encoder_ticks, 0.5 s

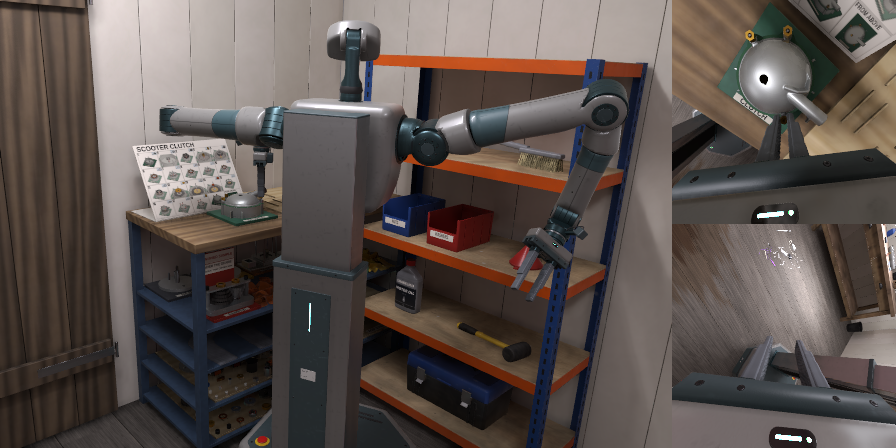R joints 12 112 -78 124 -72 62 -34, 16 -529 899, -64 30 -71, -31 74 60, 42. L joints 62 86 -69 123 -95 85 149, 417 494 958, 0 0 -100, 92 40 0, 12. Torso joints 748. Base. Camera -1478 -582 1470, 89 36 -28, 38 -92 4
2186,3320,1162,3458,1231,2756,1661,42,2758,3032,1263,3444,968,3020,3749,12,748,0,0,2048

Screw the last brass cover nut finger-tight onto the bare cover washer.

2186,3320,1162,3458,1231,2757,1660,43,2748,3031,1263,3444,961,3012,3554,0,747,0,0,2048
